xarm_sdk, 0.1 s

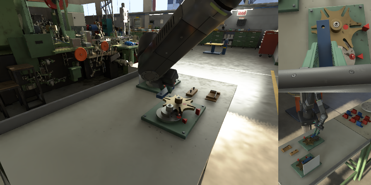R 602 -32 132, 29 -53 -80, -89 -46 -2, 26. Base. Camera 171 309 376, 81 -40 -43, -45 -89 -1
arm.set_servo_cartesian([602.4, -32.0, 131.9, -178.2, -37.2, -63.9])
arm.set_gripper_position(198)
base.move(0.0, 0.0, 0.0)

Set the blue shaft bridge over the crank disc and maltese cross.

arm.set_servo_cartesian([590.1, -64.8, 122.3, -179.2, -36.5, -65.3])
arm.set_gripper_position(0)
base.move(0.1, -0.1, 0.0)
